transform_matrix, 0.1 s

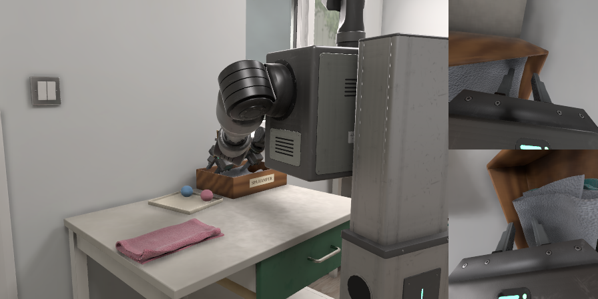R 862 -139 76, 67 22 -71, -67 -22 -71, 36. L 807 24 74, 70 14 -70, 67 22 71, 36. Base. Camera -632 640 410, 89 -42 -15, -42 -91 0
right matrix: 0.313 -0.671 0.672 0.862 -0.950 -0.219 0.224 -0.139 -0.003 -0.708 -0.706 0.076; gripper: 0.036
left matrix: -0.255 0.670 0.697 0.807 0.965 0.222 0.140 0.024 -0.061 0.709 -0.703 0.074; gripper: 0.036
base: 0.000 0.000 0.000

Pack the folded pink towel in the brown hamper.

right matrix: 0.314 -0.672 0.671 0.861 -0.950 -0.220 0.224 -0.139 -0.003 -0.708 -0.707 0.099
left matrix: -0.256 0.669 0.698 0.806 0.965 0.222 0.141 0.024 -0.061 0.709 -0.702 0.098
